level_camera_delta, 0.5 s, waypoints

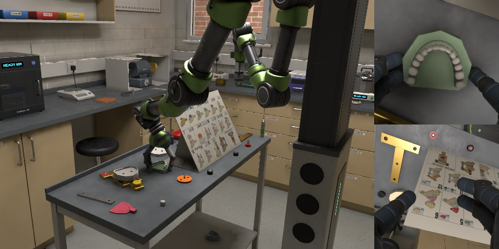R 252 256 1591, 0 100 0, -16 0 -99, 48, tips 0 -34 146, 12 32 147, -12 32 147. L -101 568 1274, -1 100 1, 93 2 -37, 75, tips 0 46 145, 12 -46 146, -12 -46 146. Base. Camera 590, 1 29 96, 100 -2 0

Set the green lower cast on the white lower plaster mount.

R500500499500500500501t500501500i500500500m500500500 L498490499501503502483t500488499i500510500m500509500 B500500500
